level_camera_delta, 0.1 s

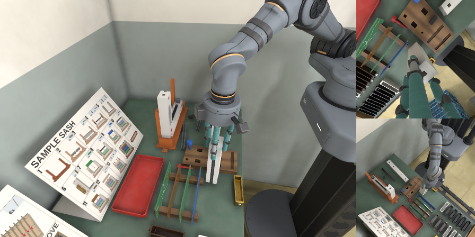R 105 509 457, -1 100 0, 33 0 95, 47. Base. Camera 1468, -2 64 77, 100 3 0

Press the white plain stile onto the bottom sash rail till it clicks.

R508472516500499499461 B500500500
